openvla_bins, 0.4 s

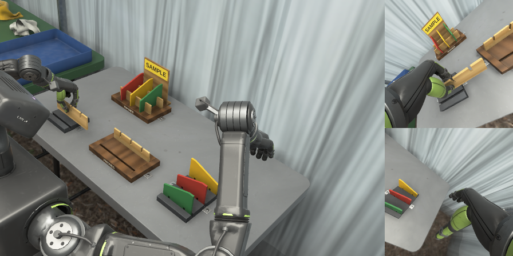R 123 86 1002, -11 80 60, 65 -40 65, 96, tips 15 -12 123, 21 106 124, 4 106 125, -13 107 122, -28 104 102. L -437 -71 1443, -7 78 62, -70 40 -60, 2, tips 15 -37 124, 24 -54 126, 6 -54 125, -10 -41 57, -21 -41 52. Base. Camera 945, 11 -80 -60

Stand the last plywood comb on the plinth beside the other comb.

128 128 128 128 128 128 255 128 128 128 128 128 128 128 128 128 128 128 128 128 128 128 185 161 96 126 128 127 0 128 128 128 128 128 128 128 128 128 127 127 127 128 128 128 128 128 128
